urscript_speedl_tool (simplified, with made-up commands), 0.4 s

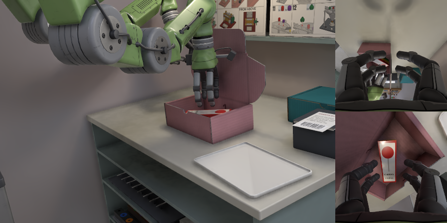R 85 298 1065, 1 100 1, -27 1 -96, 58, tips 19 -37 146, 18 37 147, -18 37 146, -18 -37 147. L 36 223 1284, 20 93 -32, 84 0 54, 20, tips 18 18 131, 18 -18 131, -18 -18 131, -18 18 131. Base. Camera 1273, -3 29 96, 99 12 0

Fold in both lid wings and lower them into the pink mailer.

right: speedl(in_tool([0.105, 0.118, -0.076, 0.43, 0.22, 0.35]), a=5)
right: rq_move(202)
right: set_thumb([0.000, 0.039, 0.000])
right: set_index([0.000, -0.038, 0.000])
right: set_middle([0.000, -0.038, 0.000])
right: set_ring([0.000, 0.038, 0.000])
left: speedl(in_tool([-0.001, 0.000, 0.000, 0.00, 0.00, 0.00]), a=5)
left: rq_move(215)
left: set_thumb([0.000, 0.000, 0.000])
left: set_index([0.000, 0.000, 0.000])
left: set_middle([0.000, 0.000, 0.000])
left: set_ring([0.000, 0.000, 0.000])
set_base([0.000, 0.000, 0.000])
